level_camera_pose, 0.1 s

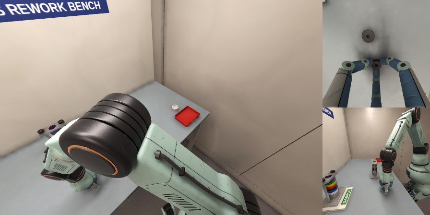R -328 650 135, -1 100 0, 2 0 -100, 20, tips 0 -18 146, 16 9 146, -16 9 147. Base. Camera 1515, 0 70 71, 100 0 0
R418663284499600500502500400020t500500500i500500500m500500500 B500500500

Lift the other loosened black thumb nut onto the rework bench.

R418662284499600500502500400027t500497500i503503500m496502500
